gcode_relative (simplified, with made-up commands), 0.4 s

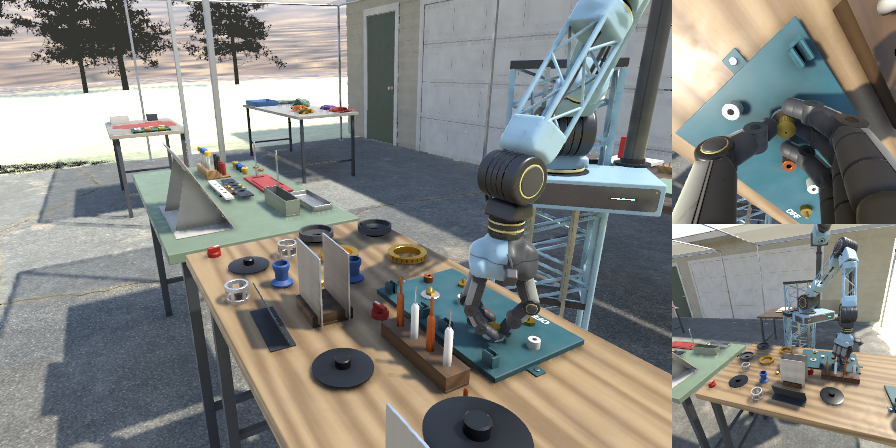R 646 -118 902, 1 0 -100, 11 -99 0, 17, tips 0 -19 175, 30 6 174, 0 22 178, -30 7 174. Base. Camera 1430 -122 1362, -88 -34 -33, -36 93 -3

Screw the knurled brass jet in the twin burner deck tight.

G91 G1 X0.0 Y-0.3 Z-0.1 A-0.1 B-0.1 C-42.6 S2.3
